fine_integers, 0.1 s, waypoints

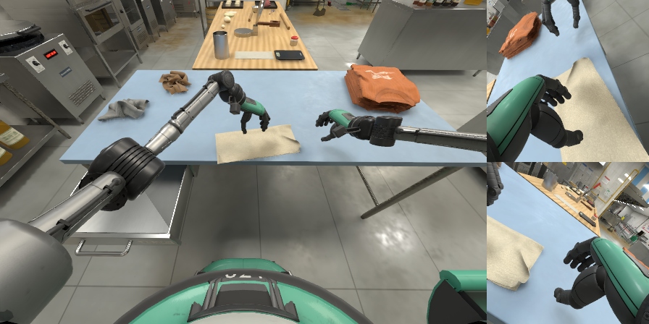R 576 -296 904, 33 13 -94, 93 13 34, 45, tips 15 17 124, 21 77 125, 4 77 126, -13 77 122, -28 79 109. L 599 -43 893, 1 -2 -100, -25 97 -2, 59, tips 15 -10 125, 21 -84 125, 4 -84 125, -12 -85 121, -27 -87 109. Base. Head 0 48. Camera 117 0 1324, 60 0 -80, 0 -100 0
57631,-29643,90367,19130,22277,4763,4532,1518,1676,12426,2124,7695,12524,366,7719,12558,-1280,7688,12153,-2778,7916,10922,59898,-4292,89302,-3893,31103,-260,5886,1453,-988,12472,2141,-8362,12540,366,-8386,12541,-1239,-8518,12121,-2732,-8688,10925,0,0,0,-4,8378

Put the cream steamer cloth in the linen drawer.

57642,-29637,90299,19163,22235,4807,4503,1546,1698,12426,2118,7553,12522,372,7570,12551,-1275,7638,12153,-2741,7881,10921,60289,-5624,88822,-2757,31234,-62,5912,1457,-962,12471,2134,-8229,12540,372,-8251,12547,-1236,-8463,12122,-2731,-8626,10927,29,3,0,-99,8323
